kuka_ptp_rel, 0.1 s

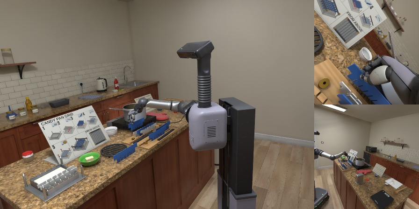R joints 148 104 43 96 -125 -65 35, 446 -546 125, 8 -7 -99, 80 -60 11, 0, tips 13 34 104, 19 43 105, 6 44 105, -8 35 48. Torso joints 827. Base. Camera 355 995 657, -7 -96 -26, -99 9 -8

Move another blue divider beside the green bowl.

PTP_REL {A1 0.10, A2 -0.23, A3 0.39, A4 -0.16, A5 0.29, A6 -0.40, A7 -0.27}
